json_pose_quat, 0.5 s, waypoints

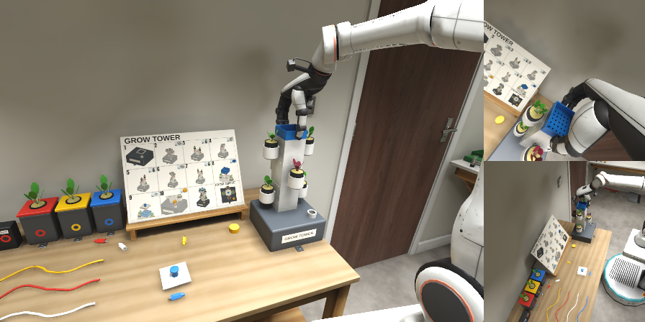R 638 86 384, 0 1 -100, 99 15 0, 75, tips 21 17 177, 34 113 178, 9 113 178, -14 60 80, -31 59 72. Base. Camera -140 394 616, 90 -17 -39, -17 -98 3
{"arm": {"position": [0.638, 0.086, 0.384], "rotation": [0.002, -0.651, -0.759, -0.004], "gripper": 0.075, "thumb": [0.021, 0.017, 0.177], "index": [0.034, 0.113, 0.178], "middle": [0.009, 0.113, 0.178], "ring": [-0.014, 0.060, 0.080], "little": [-0.031, 0.059, 0.072]}, "base": [0.000, 0.000, 0.000]}

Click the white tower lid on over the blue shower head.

{"arm": {"position": [0.638, 0.086, 0.414], "rotation": [-0.002, -0.646, -0.763, -0.002], "gripper": 0.091, "thumb": [0.021, 0.010, 0.177], "index": [0.034, 0.122, 0.178], "middle": [0.009, 0.123, 0.178], "ring": [-0.013, 0.056, 0.087], "little": [-0.030, 0.054, 0.079]}}
